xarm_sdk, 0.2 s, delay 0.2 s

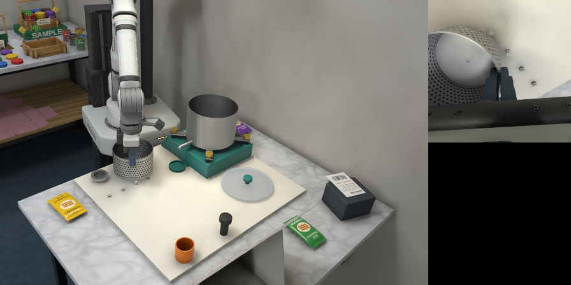R 424 -106 94, 0 0 -100, 93 -38 0, 3. Base. Camera 1428 -464 872, -70 46 -55, 50 86 9
arm.set_servo_cartesian([424.5, -105.6, 93.7, -179.9, 0.1, 67.9])
arm.set_gripper_position(26)
base.move(0.0, 0.0, 0.0)

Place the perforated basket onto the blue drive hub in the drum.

arm.set_servo_cartesian([424.3, -105.5, 136.2, -179.8, 0.1, 67.9])
arm.set_gripper_position(1)
